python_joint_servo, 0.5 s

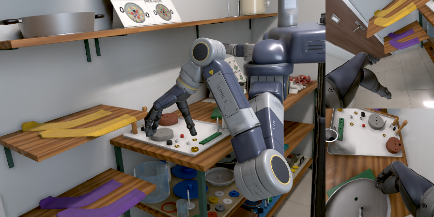R joints 67 92 -87 22 105 -97 -76, 411 -636 174, -37 -11 -92, 75 56 -36, 0, tips 14 40 124, 20 52 126, 4 51 125, -12 46 121, -28 49 109. L joints -92 -66 144 127 82 -113 20, 322 350 283, 0 0 -100, -100 0 0, 96, tips 15 12 123, 21 -106 124, 4 -106 125, -13 -107 122, -28 -104 102. Torso joints 558. Base. Camera 42 1071 567, 37 -89 -27, -93 -36 -9
right.servo_j([1.162, 1.607, -1.512, 0.383, 1.824, -1.688, -1.329])
right.gripper.move(0.000)
right.move_thumb(0.014, 0.040, 0.124)
right.move_index(0.020, 0.052, 0.126)
right.move_middle(0.004, 0.051, 0.125)
right.move_ring(-0.012, 0.046, 0.121)
right.move_little(-0.028, 0.049, 0.109)
left.servo_j([-1.607, -1.154, 2.516, 2.225, 1.429, -1.975, 0.349])
left.gripper.move(0.096)
left.move_thumb(0.015, 0.012, 0.123)
left.move_index(0.021, -0.106, 0.124)
left.move_middle(0.004, -0.106, 0.125)
left.move_ring(-0.013, -0.107, 0.122)
left.move_little(-0.028, -0.104, 0.102)
torso.move(0.558)
base.move(0.000, 0.000, 0.000)

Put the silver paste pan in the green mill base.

right.servo_j([1.183, 1.593, -1.494, 0.403, 1.835, -1.681, -1.346])
right.move_thumb(0.017, 0.068, 0.111)
right.move_index(0.020, 0.036, 0.119)
right.move_middle(0.005, 0.043, 0.121)
right.move_ring(-0.011, 0.045, 0.120)
left.servo_j([-1.607, -1.153, 2.515, 2.224, 1.428, -1.975, 0.348])
base.move(0.000, 0.000, -0.001)
